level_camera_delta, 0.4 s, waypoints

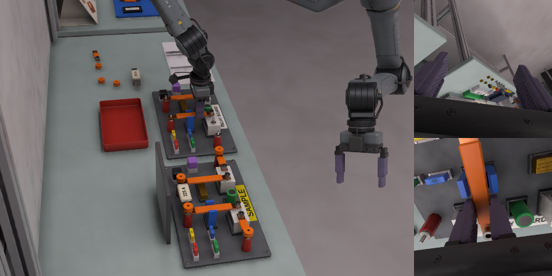R 17 1016 1443, 0 100 0, -21 0 98, 22. L 426 861 954, 6 86 -51, 82 -34 -47, 94. Base. Camera 1098, 3 61 79, 100 -5 0

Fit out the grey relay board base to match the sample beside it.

R500508500500500500512 L500500500 B500500500
